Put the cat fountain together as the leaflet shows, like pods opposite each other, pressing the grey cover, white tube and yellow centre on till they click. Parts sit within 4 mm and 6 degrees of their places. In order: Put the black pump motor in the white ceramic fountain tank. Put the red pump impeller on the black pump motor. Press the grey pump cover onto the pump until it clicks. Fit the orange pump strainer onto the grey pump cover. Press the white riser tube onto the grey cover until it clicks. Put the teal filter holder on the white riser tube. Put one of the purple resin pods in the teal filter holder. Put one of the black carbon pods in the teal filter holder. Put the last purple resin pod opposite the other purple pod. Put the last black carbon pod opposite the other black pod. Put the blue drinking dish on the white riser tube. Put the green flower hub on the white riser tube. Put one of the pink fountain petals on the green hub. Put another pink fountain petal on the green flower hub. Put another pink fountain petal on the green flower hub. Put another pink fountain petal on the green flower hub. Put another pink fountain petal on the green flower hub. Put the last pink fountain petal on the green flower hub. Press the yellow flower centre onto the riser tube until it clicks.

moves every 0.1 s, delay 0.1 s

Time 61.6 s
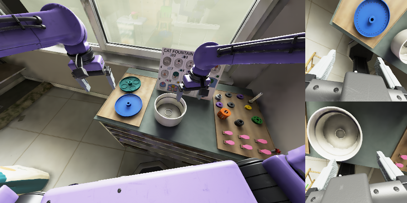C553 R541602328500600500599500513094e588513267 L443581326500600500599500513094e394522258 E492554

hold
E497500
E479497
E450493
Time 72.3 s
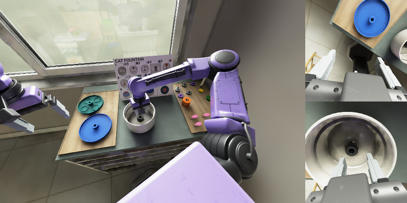C550 R483630337501600501594499535049e563552335 L408582294500600500584500554094e393524211 E468550

R586478501500535498500e584524464
R590492500500532498500
R591501500500530498500
R590506499500528497500
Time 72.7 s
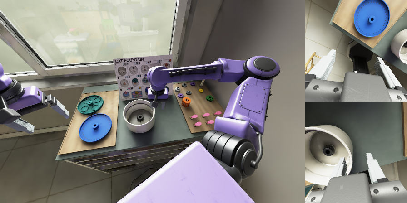C550 R508620338502600501600498496049e589557324 L408582294500600500584500554094e393524211 E468550

R589509499500528497500e550608436
R589510499501528497500e536593427
R591511501501529497500e529563420
R593510501502530497500e525531417
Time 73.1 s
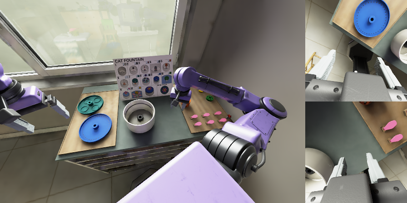C550 R536622338503600501594498466049e608589304 L408582294500600500584500554094e393524211 E468550

R595510501502530496497e521508419
R596509500502530496500e516494424
R596508500501529496500e511489431
R596508500502527496500e504494441
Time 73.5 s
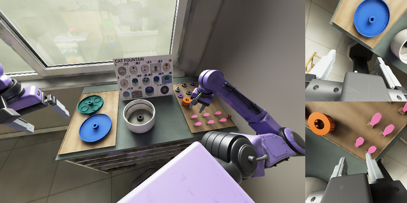C550 R565625338504600501578498438046e615597278 L408582294500600500584500554094e393524211 E468550

R595509501502526497500e500497451
R594511501502524497500
R592516500502526498500
R589522500502529498500e492518483
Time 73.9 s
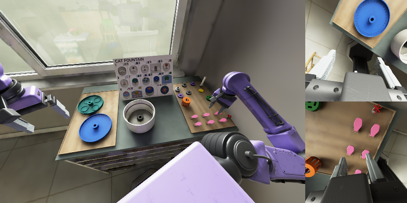C550 R595628339507600502557497418046e616596261 L408582294500600500584500554094e393524211 E468550

R576530499503531498500e490523489
R556536499503530498500e489526494
R534538499502524498500e491520495
R517534500502515498500e495510495
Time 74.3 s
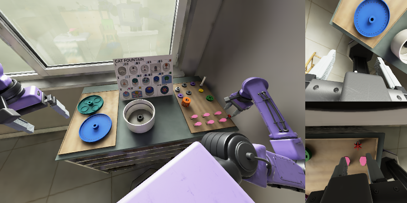C550 R619636339508600502529499404046e613602257 L408582294500600500584500554094e393524211 E468550

R507525500e498502495
hold
R501506499500501499500
hold
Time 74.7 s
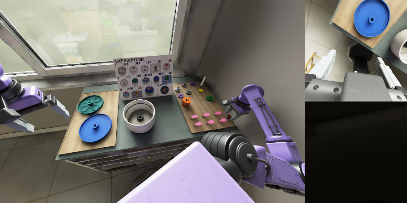C550 R624645339510599502516500401046e612604255 L408582294500600500584500554094e393524211 E468550

hold
hold
R500500500500500500460
R500500500500500500460
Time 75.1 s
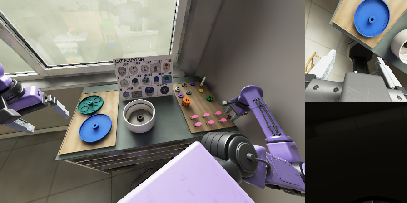C550 R624646339511599501515500401046e612604255 L408582294500600500584500554094e393524211 E468550

R500500500500500500475
hold
R500499500
R500492500
R498483500500498500500
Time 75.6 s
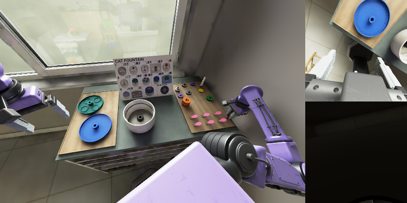C550 R624646339511599501515500401020e612604255 L408582294500600500584500554094e393524211 E468550

R488472500500494500500e505488500
R473465500500489501500
R453464499500486501500
R436466499499485501500e509476507
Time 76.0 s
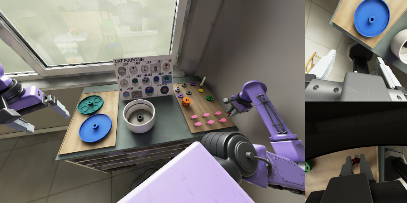C550 R619637339510599503522500403020e614601255 L408582294500600500584500554094e393524211 E468550

R423472499499486501500
R417478498499487501500
R414483498499488501500e509474528
R413485498499488501500e508476537
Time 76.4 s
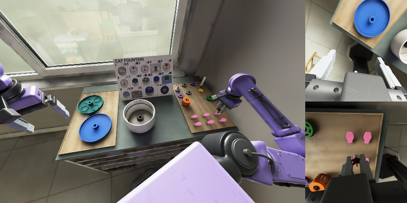C550 R596628339510599504537500407020e617593258 L408582294500600500584500554094e393524211 E468550

R412486498500487501500e505478547
R413487498500487501500e500479558
R413487497500486501500
R412487497499486501500
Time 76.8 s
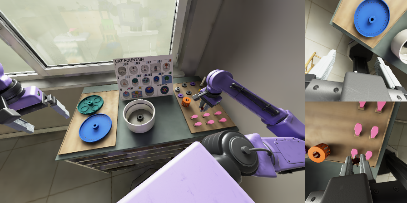C550 R568623339509599505549500413020e619585272 L408582294500600500584500554094e393524211 E468550

R412487497499486501500
R413487498500486501500
R418488498500487501500
R422488498500488501500
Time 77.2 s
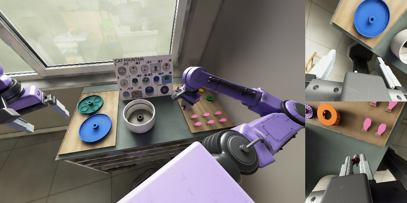C550 R541619338508599506562499422020e613578297 L408582294500600500584500554094e393524211 E468550

R425489497500488501500e450479565 Le499500500
R424489497500488501500e444470559
R422490498501488501500
R419493499501487501500
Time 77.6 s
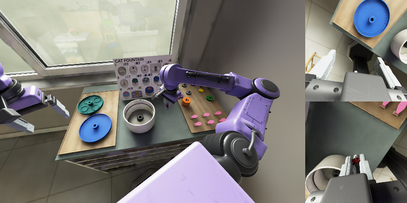C550 R517616337507600506572499431020e598572319 L408582294500600500584500554094e393524211 E468550

R417502499501486501500
R418515499501484501500e423488535
R426530499501482501500e430504528
R441545499501481501500e443518520
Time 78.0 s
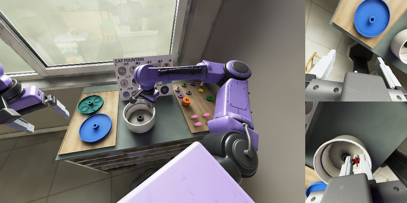C550 R491617337507599508582499443020e575562334 L408582294500600500584500554094e393524211 E468550

R459552499501483501500e460525513
R476547499501487501500e477525508
R488535500501491501500
R495520500
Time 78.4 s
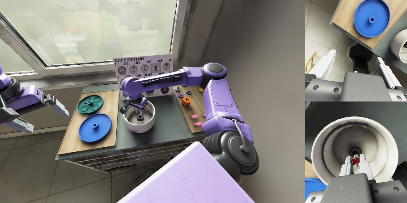C550 R478632337505599509591499458020e559568339 L408582294500600500584500554094e393524211 E468550

hold
hold
R500501500
hold
hold
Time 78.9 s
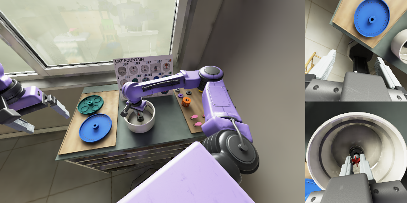C550 R478636337504599510592500461020e558571340 L408582294500600500584500554094e393524211 E468550

R500502500
R500505500
R500508500
R500510500
R500512500
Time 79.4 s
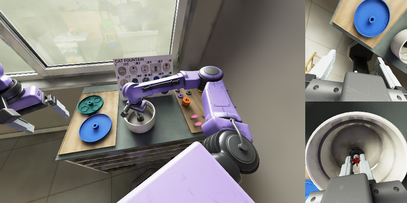C550 R478637337504599510592500461020e558572340 L408582294500600500584500554094e393524211 E468550

R500514500
R500514500
R500513500
hold
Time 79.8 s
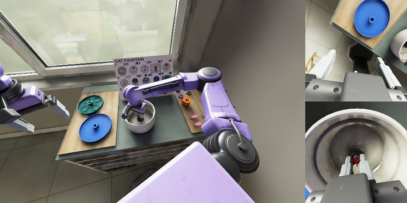C550 R478641337504599510592500461020e558573340 L408582294500600500584500554094e393524211 E468550

R500505500500500501500
hold
hold
hold
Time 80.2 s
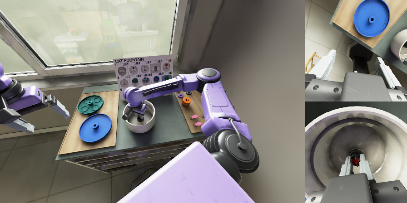C550 R477643337504599510592500461020e558574340 L408582294500600500584500554094e393524211 E468550

R500501500500500500512
hold
hold
hold
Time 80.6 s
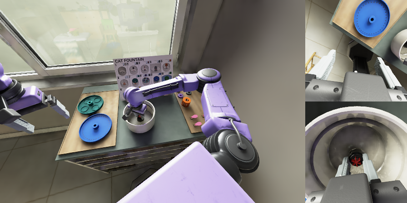C550 R478644337504599510592501461032e558574340 L408582294500600500584500554094e393524211 E468550

R501499499
R501492500500499500500e503501500
R501482500500496500503
R505464506499487501500
R513448513499477503500e528485493
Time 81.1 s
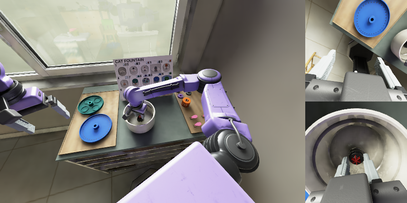C550 R478641337503599510593501463035e558575340 L408583294500600500584500554094e393524211 E468550

R525440526499469504500e544487488
R539441537500466504500e552494483
R550450547501467504500e557499478
R557459553501470503504e556502475
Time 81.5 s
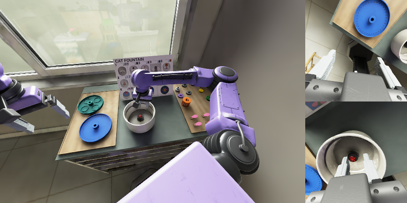C550 R486622345496599509600505494035e570570337 L408582294500600500584500554094e393524211 E468550

R561468557502472503500e550506474
R563474559502473503500
R565478560503473503500
R566479561503472503503
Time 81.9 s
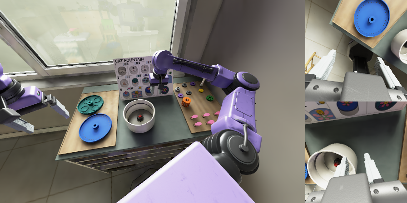C550 R505612363489599509596509526039e586571329 L408582294500600500584500554094e393524211 E468550

R566481561504472503500
R565483561505471504500
R565493561506468504500
R564504560508465505504
